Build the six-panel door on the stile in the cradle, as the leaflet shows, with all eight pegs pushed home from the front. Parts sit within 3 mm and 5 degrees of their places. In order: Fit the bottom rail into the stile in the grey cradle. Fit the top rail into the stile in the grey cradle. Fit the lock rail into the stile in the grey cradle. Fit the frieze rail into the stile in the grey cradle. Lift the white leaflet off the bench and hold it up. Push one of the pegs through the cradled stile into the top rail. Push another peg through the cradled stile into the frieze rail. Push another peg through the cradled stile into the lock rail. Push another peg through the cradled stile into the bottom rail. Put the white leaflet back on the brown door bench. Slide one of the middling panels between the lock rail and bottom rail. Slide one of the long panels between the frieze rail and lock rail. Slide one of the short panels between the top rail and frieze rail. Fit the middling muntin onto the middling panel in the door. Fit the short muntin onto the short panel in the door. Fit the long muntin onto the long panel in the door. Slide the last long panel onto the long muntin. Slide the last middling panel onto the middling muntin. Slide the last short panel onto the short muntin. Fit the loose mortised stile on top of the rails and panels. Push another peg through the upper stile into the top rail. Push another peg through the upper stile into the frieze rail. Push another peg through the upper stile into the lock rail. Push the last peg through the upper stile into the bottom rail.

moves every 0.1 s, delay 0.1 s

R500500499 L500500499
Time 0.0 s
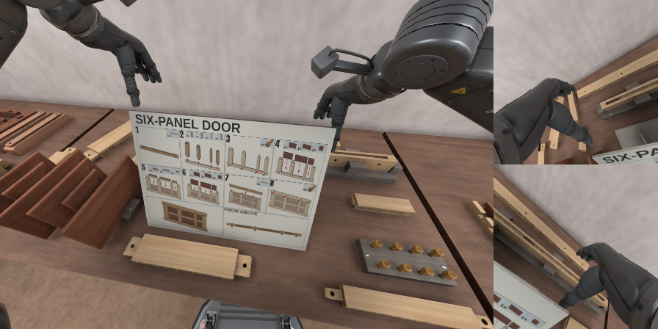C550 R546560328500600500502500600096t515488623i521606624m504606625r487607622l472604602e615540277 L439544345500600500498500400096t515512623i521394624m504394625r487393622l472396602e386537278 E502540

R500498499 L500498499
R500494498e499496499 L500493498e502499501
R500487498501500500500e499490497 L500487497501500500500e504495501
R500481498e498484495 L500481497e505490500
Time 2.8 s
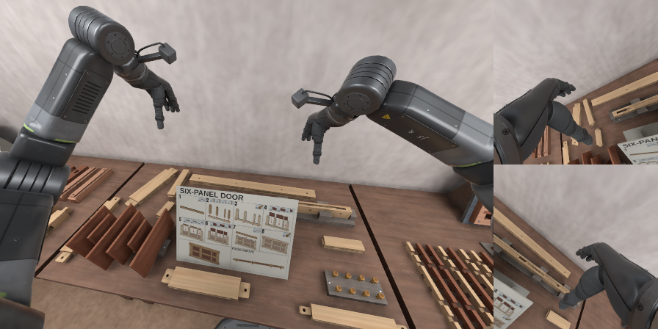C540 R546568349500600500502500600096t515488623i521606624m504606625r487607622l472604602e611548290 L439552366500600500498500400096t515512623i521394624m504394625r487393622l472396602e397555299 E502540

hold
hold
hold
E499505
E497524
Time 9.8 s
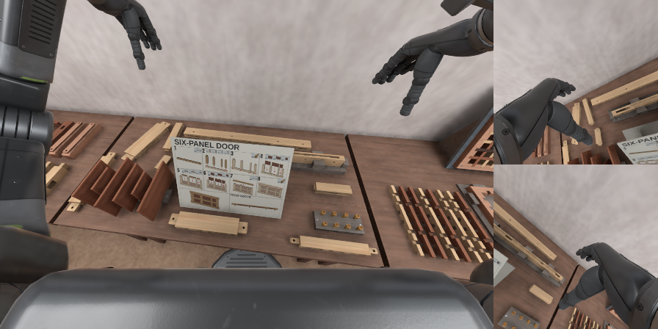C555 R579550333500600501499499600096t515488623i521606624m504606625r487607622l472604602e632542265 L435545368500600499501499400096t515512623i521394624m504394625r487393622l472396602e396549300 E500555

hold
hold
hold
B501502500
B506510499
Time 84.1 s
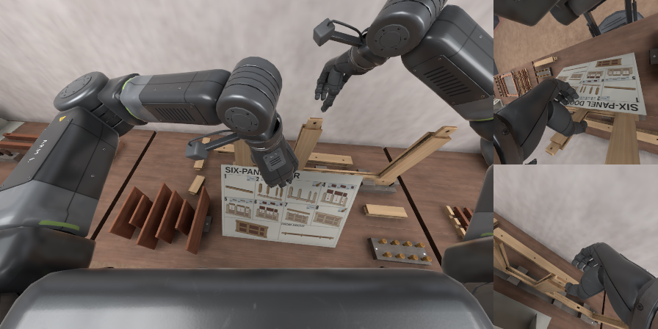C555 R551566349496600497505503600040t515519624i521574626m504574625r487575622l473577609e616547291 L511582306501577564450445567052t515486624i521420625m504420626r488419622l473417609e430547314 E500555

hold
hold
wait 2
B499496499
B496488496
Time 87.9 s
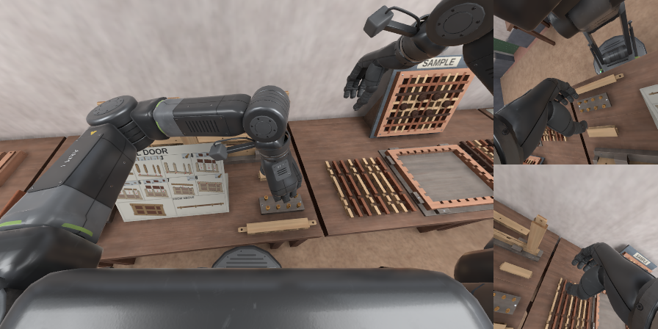C555 R571561343498600496503504600040t515519624i521574626m504574625r487575622l473577609e625547279 L517599302502590543461462583052t515486624i521420625m504420626r488419622l473417609e434558314 E500555

R535496458502499499500 L513541488484509503500
R533495458502499499500 L513543487484510503500
R530495465502499499500 L513546485484510503500
R524495474 L513547485485510503500
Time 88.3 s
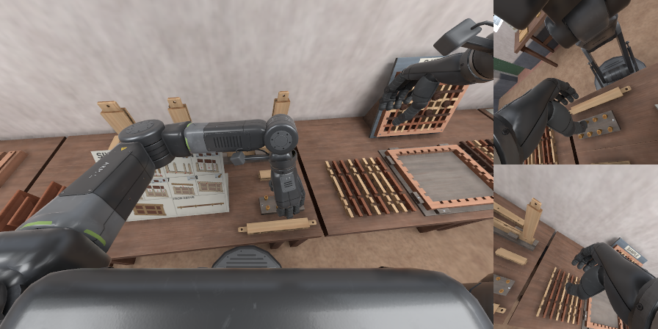C555 R586559327500600499501501600040t515519624i521574626m504574625r487575622l473577609e635547256 L523616296502598520474481595052t515486624i521420625m504420626r488419622l473417609e442571312 E500555

R513496486 L511550486486510502500
R503499495500500500500 L509550489489510502500
L504550493493507501500e516522488
L501544497497503500500e511516491
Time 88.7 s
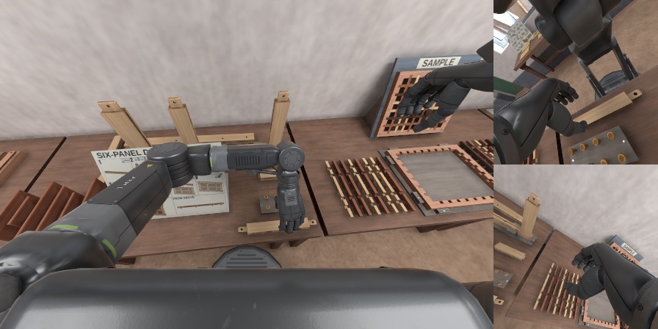C555 R591558322500600500501500600040t515519624i521574626m504574625r487575622l473577609e637546245 L527636290500600502488498599052t515486624i521420625m504420626r488419622l473417609e451584307 E500555

L499528499499501500500
hold
L499501501
hold
hold
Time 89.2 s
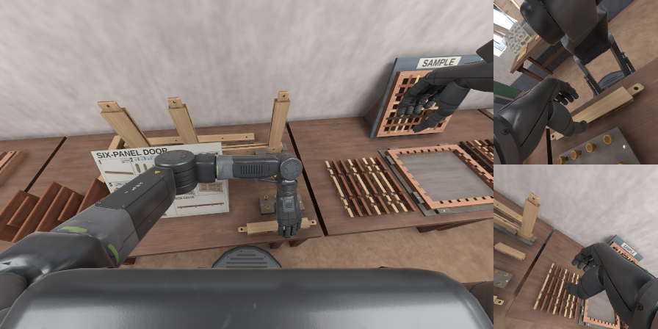C555 R591558322500600500501500600040t515519624i521574626m504574625r487575622l473577609e637546245 L528646290500600500490500599052t515486624i521420625m504420626r488419622l473417609e454589305 E500555

hold
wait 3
R498500501 L499500501
hold
hold
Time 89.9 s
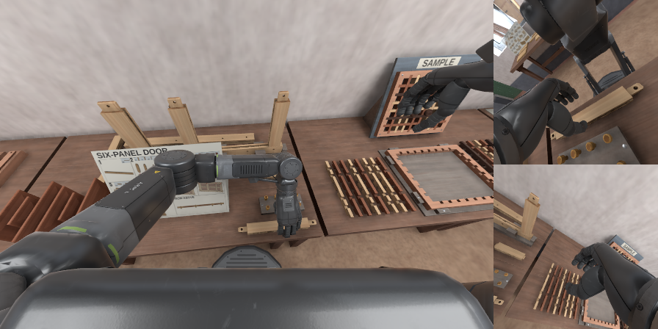C555 R591558322500600500501500600040t515519624i521574626m504574625r487575622l473577609e637546245 L527646290500600500490500599052t515486624i521420625m504420626r488419622l473417609e454588305 E500555

hold
L499510500
L498521501
L498530501
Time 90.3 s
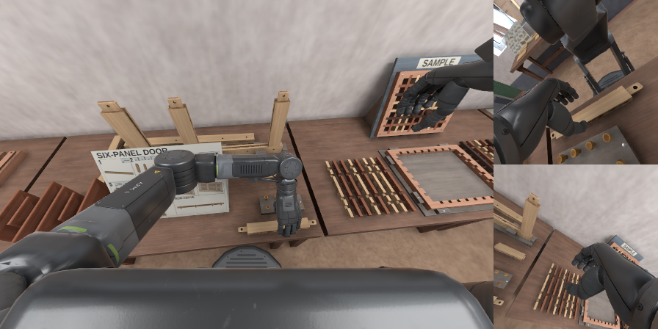C555 R591558322500600500501500600040t515519624i521574626m504574625r487575622l473577609e637546246 L527647291500600500490500599052t515486624i521420625m504420626r488419622l473417609e454589304 E500555

L499532501
L500528500
L499522499
L499513499e501510492
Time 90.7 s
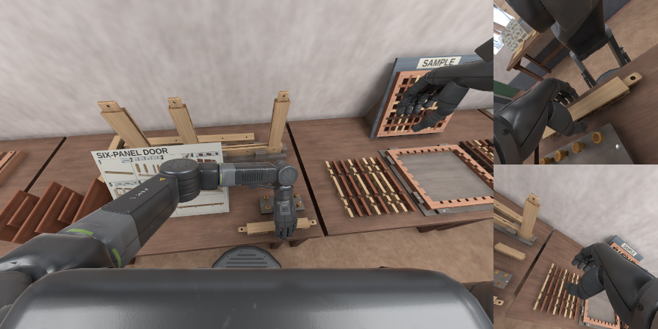C555 R591558322500600500501500600040t515519624i521574626m504574625r487575622l473577609e637546246 L527657291500600500490500599052t515486624i521420625m504420626r488419622l473417609e456594301 E500555

L499506500e500510493
hold
hold
hold
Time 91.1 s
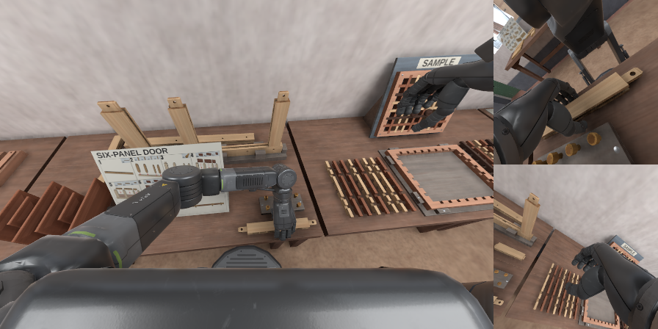C555 R591558322500600500501500600040t515519624i521574626m504574625r487575622l473577609e637546246 L527662291500600500490500599052t515486624i521420625m504420626r488419622l473417609e456597299 E500555

L499501500t500497500i500503500m500503500r500503500l500503500
Lt500495500i500505500m500505500r500505500l500505500
Li500505500m500505500r500505500
Lt500496500i500505500m500505500r500506500l500505500
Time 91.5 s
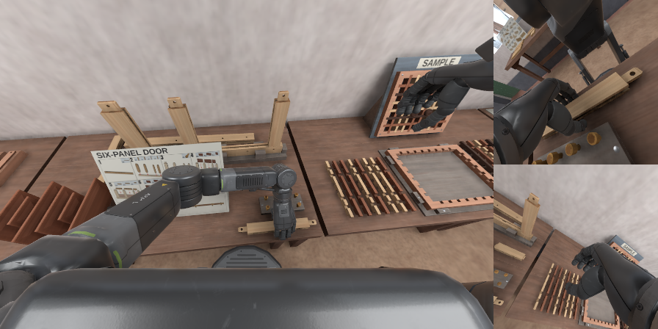C555 R591558322500600500501500600040t515519624i521574626m504574625r487575622l473577609e637546246 L527662291500600500490500599045t515483624i521423625m504423626r488423622l473421609e456597299 E500555

Lt500496500i500505500m500505500r500506500l500505500
Lt500496500i500505500m500505500r500506500l500505500
Lt500496500i500505500m500505500r500501499l500505500
Lt500496500i500505500m500505500l500505500
